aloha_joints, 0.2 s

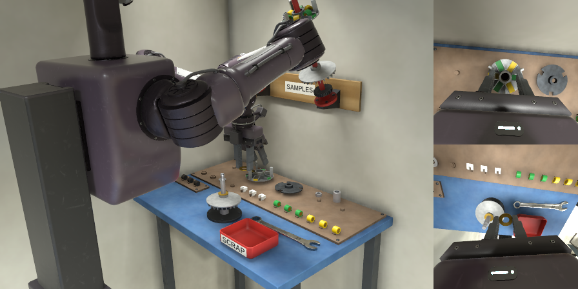R joints 110 10 -112 94 -71 18 -12, 464 1 1019, 0 -1 -100, 9 -100 1, 29. L joints 95 18 -123 61 -45 2 -48, 708 146 932, 42 -5 -91, -13 -99 0, 46. Torso joints 790. Base. Camera -411 -786 1472, 66 68 -31, 70 -71 -5
[1.650, 0.311, -2.143, 1.057, -0.778, 0.037, -0.835, 0.42, 1.916, 0.167, -1.949, 1.632, -1.237, 0.312, -0.208, 0.26, 0.790, 0.000, 0.000, 0.000]

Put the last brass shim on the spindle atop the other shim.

[1.648, 0.310, -2.144, 1.054, -0.777, 0.037, -0.835, 0.42, 1.917, 0.062, -1.933, 1.630, -1.210, 0.321, 0.048, 0.00, 0.791, 0.000, 0.000, 0.000]
